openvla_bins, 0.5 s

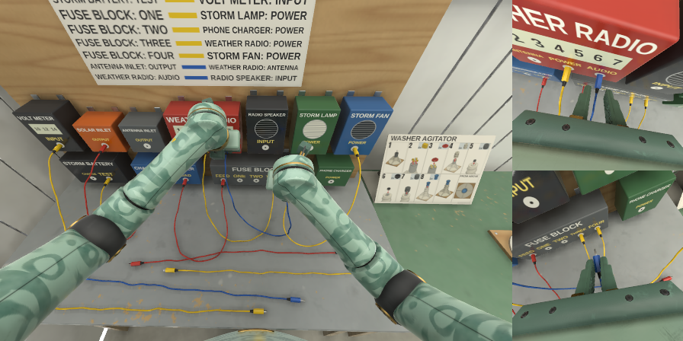R 93 44 583, 11 14 98, 98 14 -13, 11. L -96 -64 611, 1 11 99, 100 1 -1, 23. Base. Head 0 47. Camera 1477, 0 -68 -74

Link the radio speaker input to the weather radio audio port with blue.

114 78 143 131 110 109 1 107 185 101 127 114 114 54 128 128 128 128 128
